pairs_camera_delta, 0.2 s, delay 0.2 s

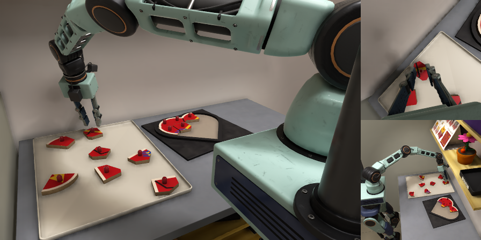R -312 -1 926, 2 71 71, 100 4 -7, 32. Base. Camera 1227, 2 -91 -41

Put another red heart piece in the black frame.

position x=-2 y=+12 z=+5
